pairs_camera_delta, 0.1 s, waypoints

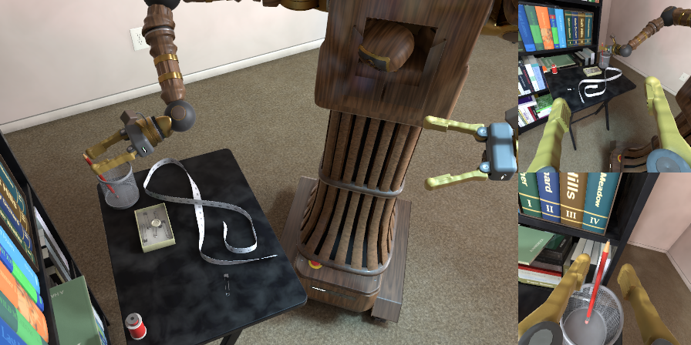R -363 -28 949, -87 48 -12, -44 -65 62, 40. L 295 -34 727, -95 0 32, 12 -93 36, 100. Camera 1020, 1 -69 -72

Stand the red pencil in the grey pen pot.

R: position x=+10 y=-7 z=+0 rotation rx=+0.1 ry=+0.4 rz=-0.4 grip=+10 | L: position x=+0 y=+0 z=+0 rotation rx=-0.1 ry=+0.0 rz=+0.0
